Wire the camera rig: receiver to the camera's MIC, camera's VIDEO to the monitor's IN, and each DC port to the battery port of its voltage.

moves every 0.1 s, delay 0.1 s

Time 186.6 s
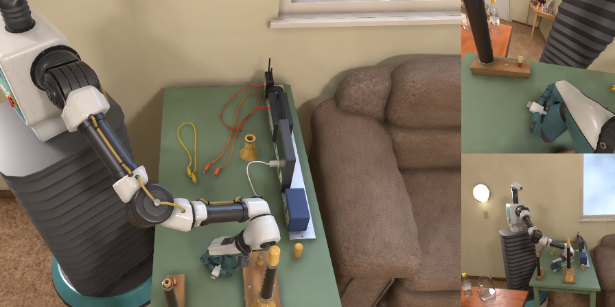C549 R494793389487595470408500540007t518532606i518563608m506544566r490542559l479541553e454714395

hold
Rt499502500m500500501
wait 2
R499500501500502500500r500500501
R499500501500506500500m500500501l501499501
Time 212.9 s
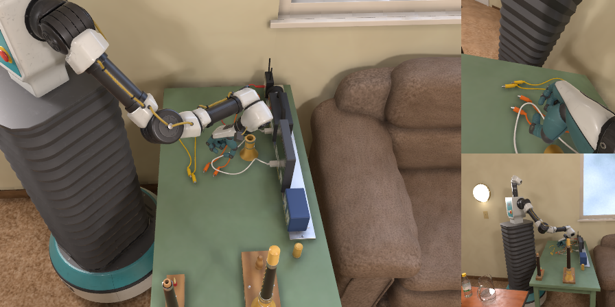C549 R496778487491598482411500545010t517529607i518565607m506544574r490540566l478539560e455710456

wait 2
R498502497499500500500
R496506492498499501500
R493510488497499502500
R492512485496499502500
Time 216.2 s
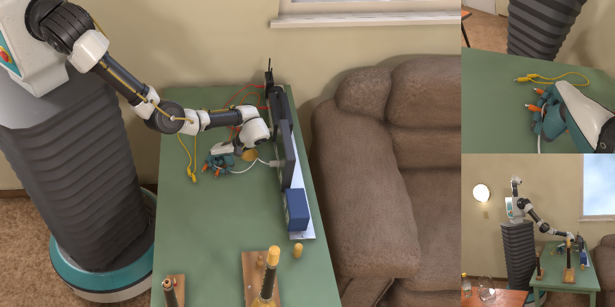C549 R493793481488596474409500542003t517533607i519557608m506544574r490540566l478539560e455713469

R499499500t501506498
Ri501495498m500500497r500500497l501500497
R498499500m500500497r500500497l501500497
R498500500m500500497
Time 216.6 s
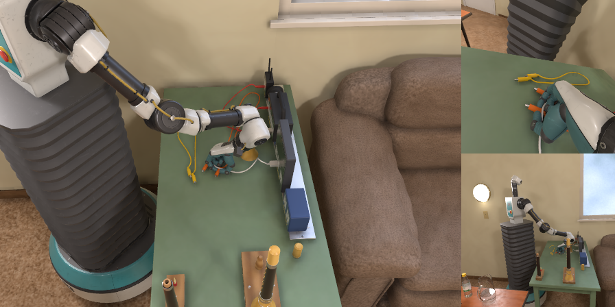C549 R493794481488596474409500542000t518534606i519556607m506544570r490540562l479539556e455713469

Ri501495498m500500497r500500497l500500498
R498499500m500500497r500501497l500500498
hold
Rt500505498m500500497r500501497l500501498
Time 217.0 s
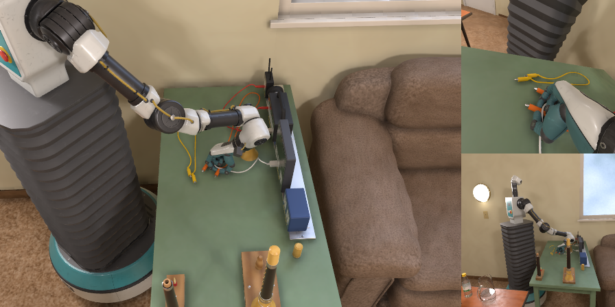C549 R493794481488596474409500542000t518534606i519556608m506544567r490541559l479539553e455713469

hold
Rm500500497r500501498
hold
Rm500501498r499501499l500501499
hold
R498499499
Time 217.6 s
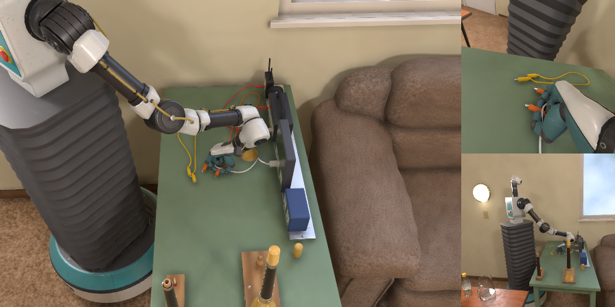C549 R493794481488596474409500542001t518534606i519556608m506545563r490542556l478541551e455713469

R495498493
R491497484500501500500
R487496474500503500500
R485493469500505500500
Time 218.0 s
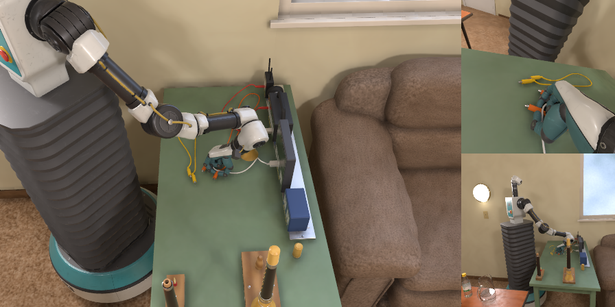C549 R491793475487596474410500544001t517534606i519556608m506545562r490542556l478541551e453713460

R485492470500506500500
R487492475500507500500
R490493482500506500500
R494494489500504500500
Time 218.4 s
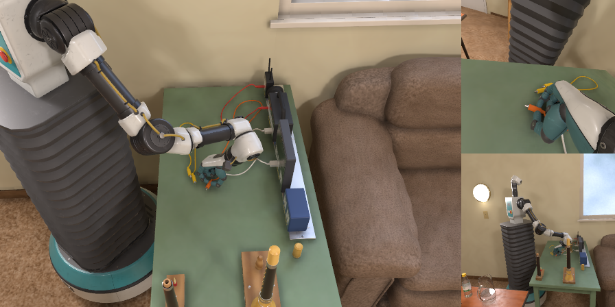C549 R485791464485596475414500552001t517534606i519556608m506545562r490542556l478541551e450709444

R497497495
R498498499500501500500
hold
hold
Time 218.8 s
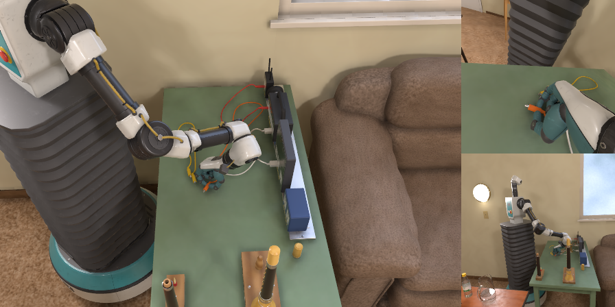C549 R485790463485596475415500553001t517534606i519556608m506545562r490542556l478541551e450708441

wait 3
R500499501
hold
hold
R499498501
hold
hold
B499498496
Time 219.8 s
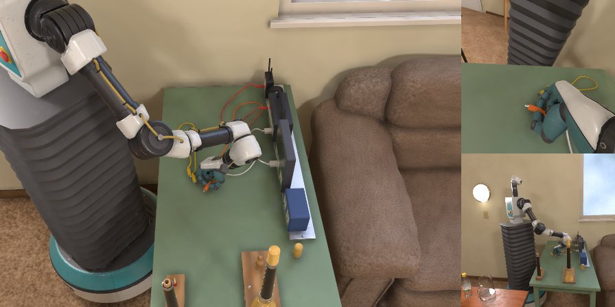C549 R485790463485596475415500553001t517534606i519556608m506545562r490542556l478541551e450708442

B496492483
B491484466
B487477452
B485474447
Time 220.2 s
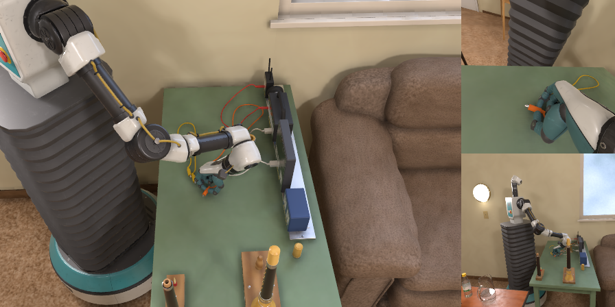C549 R483790447482595476420500560001t517534606i519556608m506545562r490542556l478541551e446708428

B486476451
B489482463
B494490479
hold
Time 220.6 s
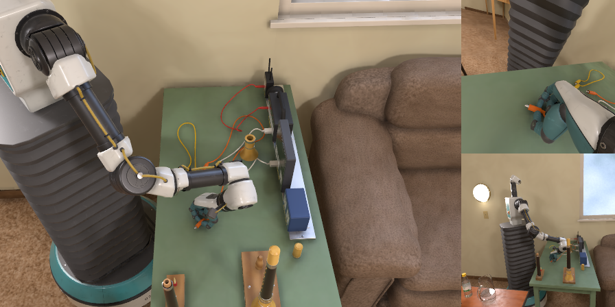C549 R479791424480596479428500569001t517534606i519556608m506545562r490542556l478541551e440708410

hold
hold
hold
hold
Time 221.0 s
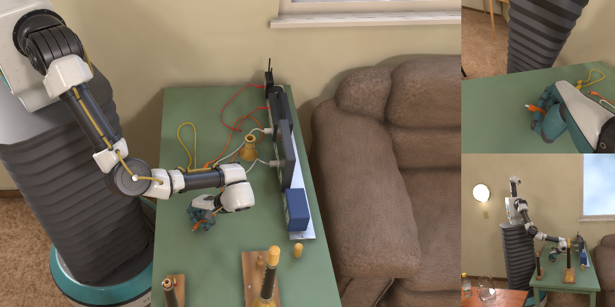C549 R479790426480596478427500569001t517534606i519556608m506545562r490542556l478541551e440708411

hold
hold
hold
R500497502499501500500
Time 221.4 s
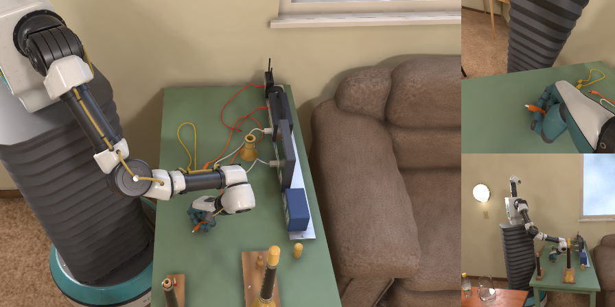C549 R479791425480596479427500569001t517534606i519556608m506545562r490542556l478541551e440708411

R504492501497505500500
R509485501494511499500
R516479501490519499500
R520477502488525499500
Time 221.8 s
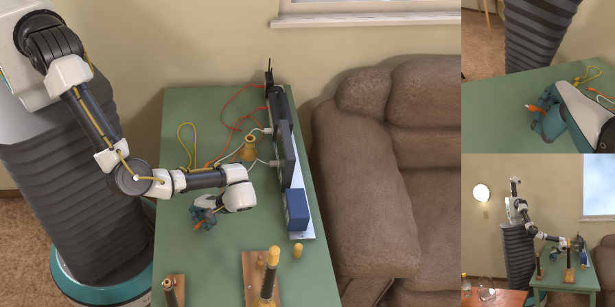C549 R483786425477594474438507578001t517534606i519556608m506545562r490542556l478541551e442705408

R522476504488529499500
R521477506488531499500
R518479508488531500500
R515482509488531501500
